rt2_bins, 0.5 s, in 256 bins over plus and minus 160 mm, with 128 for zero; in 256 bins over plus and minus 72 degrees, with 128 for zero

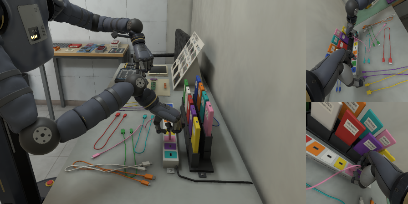R 574 -82 799, 7 -5 -100, 100 -1 7, 11, tips 18 28 108, 18 64 108, 6 44 72, -10 40 66, -22 40 58. L 445 215 914, 0 0 -100, -42 91 0, 44, tips 15 -6 120, 15 -87 121, 7 -44 74, -10 -41 66, -22 -39 60. Base. Camera 536 -781 1265, -3 90 -44, 100 4 1

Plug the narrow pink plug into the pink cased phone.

0 97 111 171 128 128 128 238 128 129 127 128 128 128 128 127 128 128 128 128 128 128 129 128 128 128 128 128 128 137 128 128 128 128 128 128 128 128 128 128 128 128 128 128 128 128 128 128
